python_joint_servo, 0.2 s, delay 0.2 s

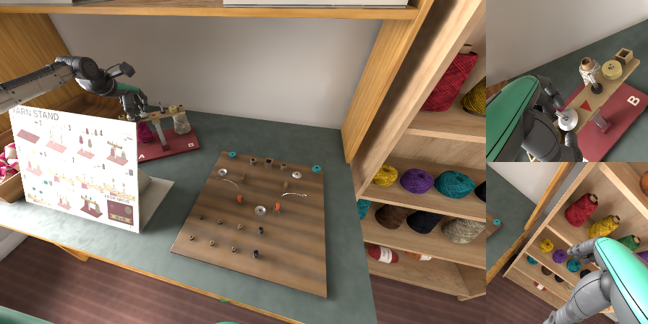R joints 50 90 6 118 97 -102 29, 352 -371 435, 0 0 -100, 100 0 0, 96, tips 15 -12 123, 21 106 124, 4 106 125, -13 107 122, -28 104 102. L joints 91 66 -85 68 86 -52 16, 620 479 170, 2 -14 -99, -98 -20 0, 25, tips 16 -19 107, 16 -74 108, 7 -43 71, -10 -42 62, -21 -40 57. Torso joints 272. Base. Head 12 39. Camera 125 18 509, 70 17 -70, 21 -98 -2
right.servo_j([0.875, 1.572, 0.110, 2.055, 1.690, -1.785, 0.501])
right.gripper.move(0.096)
right.move_thumb(0.015, -0.012, 0.123)
right.move_index(0.021, 0.106, 0.124)
right.move_middle(0.004, 0.106, 0.125)
right.move_ring(-0.013, 0.107, 0.122)
right.move_little(-0.028, 0.104, 0.102)
left.servo_j([1.588, 1.158, -1.485, 1.181, 1.507, -0.916, 0.276])
left.gripper.move(0.025)
left.move_thumb(0.016, -0.019, 0.107)
left.move_index(0.016, -0.074, 0.108)
left.move_middle(0.007, -0.043, 0.071)
left.move_ring(-0.010, -0.042, 0.062)
left.move_little(-0.021, -0.040, 0.057)
torso.move(0.272)
base.move(0.000, 0.000, 0.000)
head.move(0.214, 0.675)

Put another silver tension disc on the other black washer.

right.servo_j([0.876, 1.568, 0.111, 2.055, 1.687, -1.788, 0.502])
left.servo_j([1.605, 1.158, -1.476, 1.183, 1.503, -0.941, 0.277])
left.move_thumb(0.016, -0.019, 0.106)
left.move_index(0.016, -0.074, 0.107)
left.move_middle(0.007, -0.044, 0.074)
left.move_ring(-0.010, -0.042, 0.065)
left.move_little(-0.021, -0.039, 0.059)
head.move(0.217, 0.675)
